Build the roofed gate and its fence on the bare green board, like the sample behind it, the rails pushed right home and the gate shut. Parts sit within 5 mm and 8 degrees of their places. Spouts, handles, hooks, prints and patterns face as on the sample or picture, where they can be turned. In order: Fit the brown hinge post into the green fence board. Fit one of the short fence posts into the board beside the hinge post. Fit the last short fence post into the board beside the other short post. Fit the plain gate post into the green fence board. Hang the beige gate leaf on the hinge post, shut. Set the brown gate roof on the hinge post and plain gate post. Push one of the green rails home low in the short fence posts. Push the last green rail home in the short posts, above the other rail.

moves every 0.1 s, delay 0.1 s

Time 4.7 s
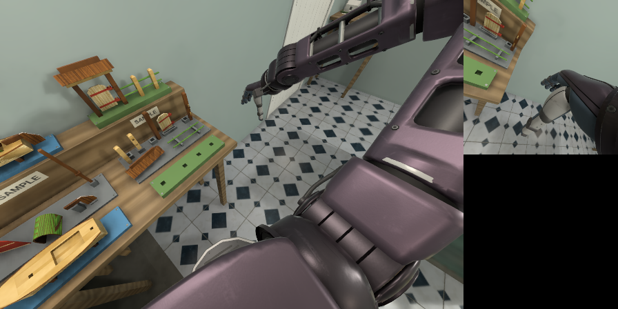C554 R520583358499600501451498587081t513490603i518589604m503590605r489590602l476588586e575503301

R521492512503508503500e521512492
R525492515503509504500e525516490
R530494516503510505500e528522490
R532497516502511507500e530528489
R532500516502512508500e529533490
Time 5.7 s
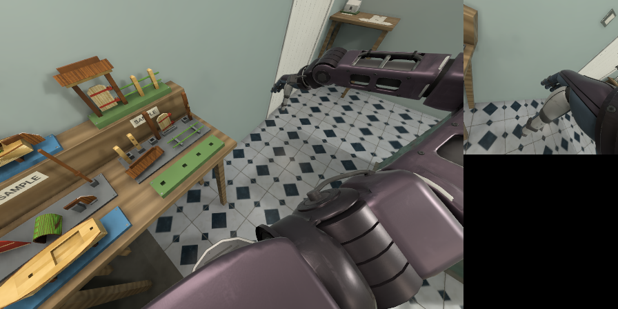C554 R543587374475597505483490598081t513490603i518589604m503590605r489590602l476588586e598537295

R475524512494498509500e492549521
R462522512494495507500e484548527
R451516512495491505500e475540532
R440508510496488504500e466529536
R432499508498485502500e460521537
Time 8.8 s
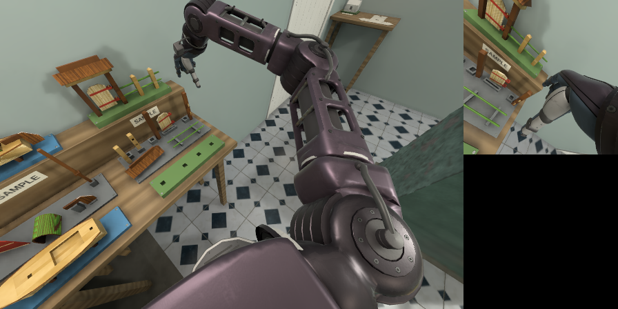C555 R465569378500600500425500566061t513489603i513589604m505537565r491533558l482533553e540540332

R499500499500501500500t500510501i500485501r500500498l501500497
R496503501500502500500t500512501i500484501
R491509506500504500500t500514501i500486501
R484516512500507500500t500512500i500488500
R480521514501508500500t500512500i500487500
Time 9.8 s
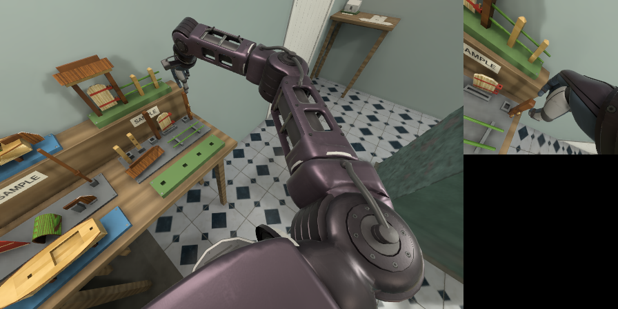C555 R456581385500600500435500576016t513519605i513558605m505537562r491533556l482533550e529545333

R499500498t500504499i500495499m501500500r500501499l500500501
Rt501519495i502485495m500500499r500501498l500500499
Rt499497501i499509502m500500501r500500501l500500501
hold
hold
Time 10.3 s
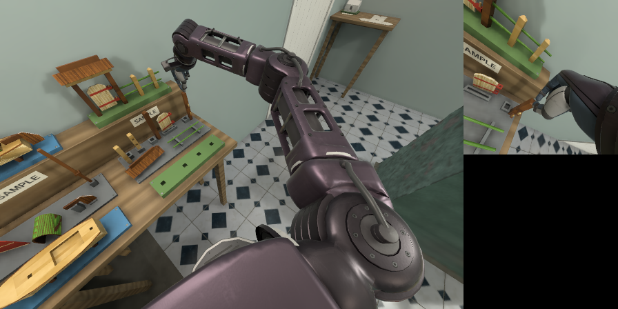C555 R456582385500600501435500576006t513526603i513552604m505537562r492534555l482533550e529546333

Rt500496501i499504501
hold
R499499498
hold
hold
R500499498
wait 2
R499501499
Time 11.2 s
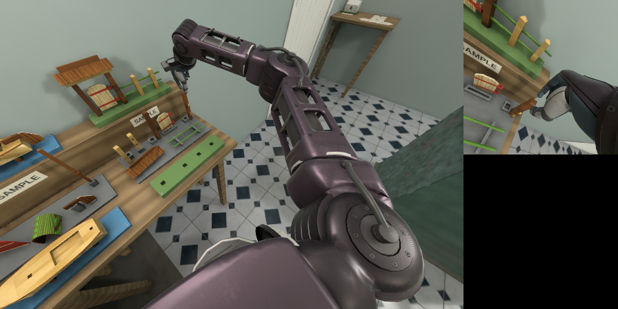C555 R456581385500600501435500576012t512522604i513556605m505537563r492534556l482533550e529546333

R499503499500501500500
R499507499
R499510498e501501500
R500510498
R500506499
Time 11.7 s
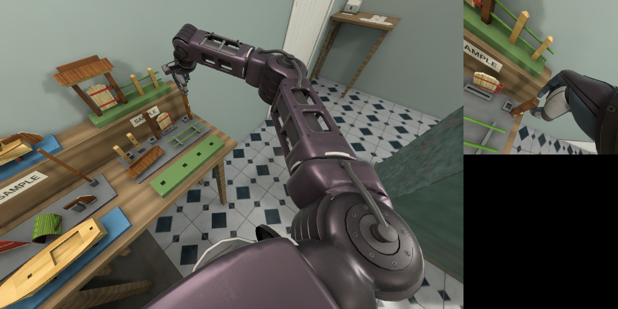C555 R455585385500600500436500577012t512522604i513556605m505537563r492534556l482533550e529546333

R500503499
hold
Rt500505500i500496500
hold
Ri500495500
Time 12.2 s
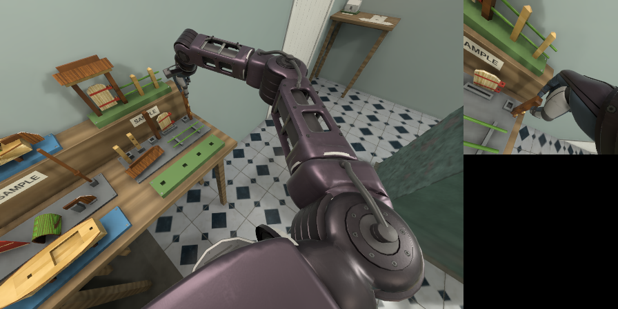C555 R455586385500600500436500577009t513524604i513555605m505537563r492534556l482533550e529547333

Rt500504500i501495500
Rt500504500i501495500
Rt500500499i500499500
Rt500504498i500495498m500500499r500500499l500500499
Rt501507498i501493497m500500497r500500497l501500498
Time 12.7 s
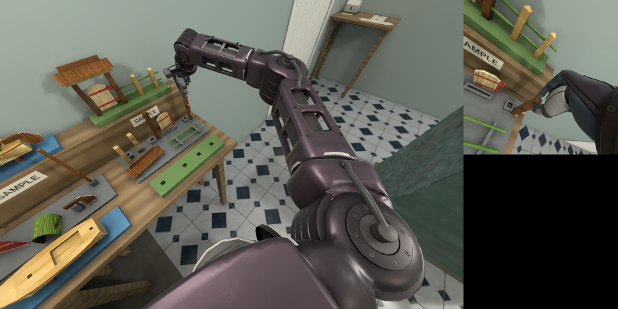C555 R455586385500600500436500577005t513526604i513551606m505537563r492534556l482533550e529547333

hold
Rm500500497l501500498
Rm500500497r500500498l500500498
Rr500500498l500500498
hold
Rm500500497r500500498l500500498
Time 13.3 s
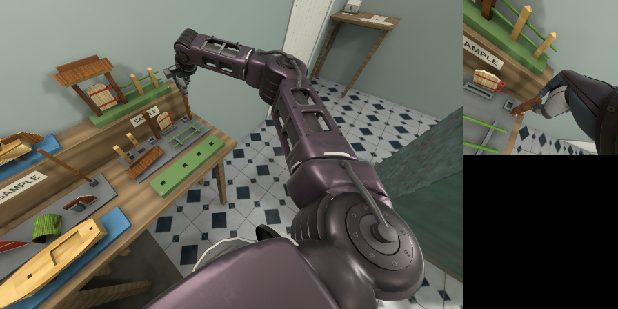C555 R455586385500600500436500577004t513527604i513550605m505537558r492534551l482533547e529547333

R500497499
R500494498
R500489495500503500500m500500499r500501499l500501499
R500485490500506500500
R501486483500510500500
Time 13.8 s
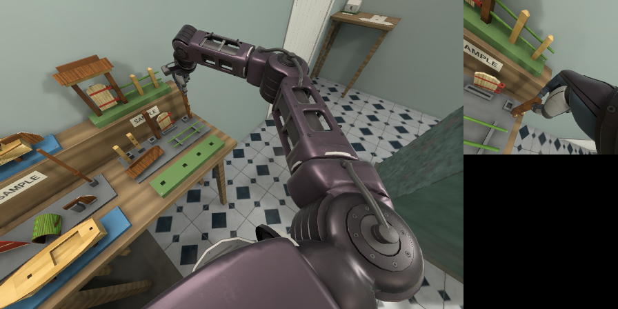C555 R456582383500600500439500579004t513527604i513550605m505537555r492534549l482534545e530545333

R501489477500514500500
R502492473500517500500r500501499l500501499e505486499
R501493472500518499500e500482498
R502495471500518499500e498480497
R501496471500519500500e495479496
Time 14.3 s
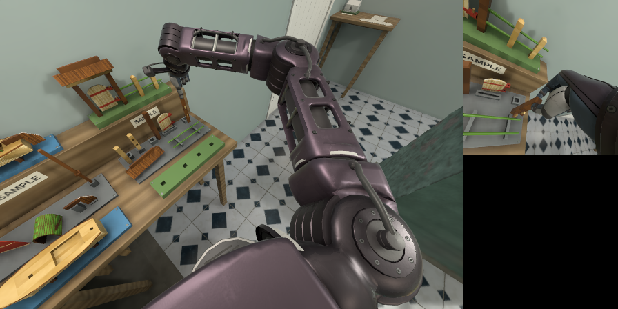C555 R457579370500600501465500594004t513527604i513550605m505537555r492535548l482535544e531538332

R502496471499519500500e494478495
R501497471499518500500e489471492
R501498471499518499500e486465488
R502499471500519499500e482463485
R502499471500519500500e481464483
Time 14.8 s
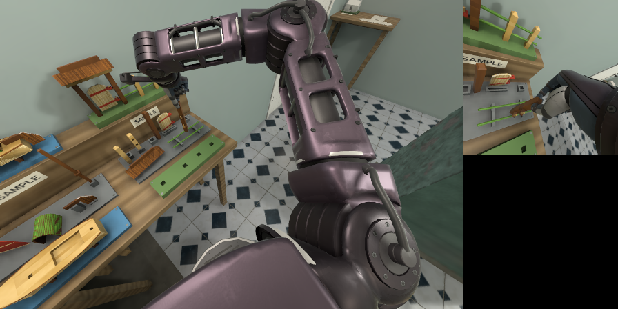C555 R458578356501600500498500600004t513527604i513550605m505537555r492535548l482535544e525522327

R502499470499519500500e479466481
R502499470499519500500e477470479
R502499471500519499500e477474478
R502499471500518499500e477477478
R502499471499518500500e478479478
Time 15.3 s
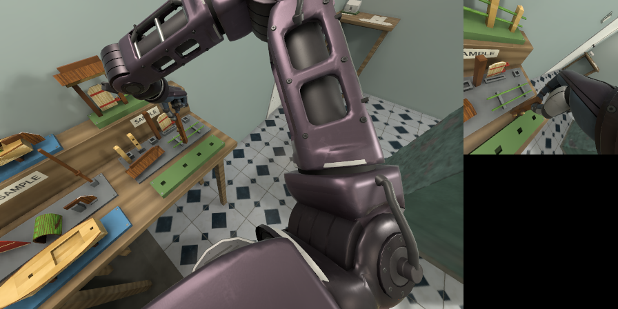C554 R459578341501600500531500595004t513527604i513550605m505537555r492535548l482535544e514507317

R502499471499518500500e479482477
R502500471500519500500e479485477
R502500471500518499500e480488478
R501500473500517499500e481489479
R501503477499514500500e483492481
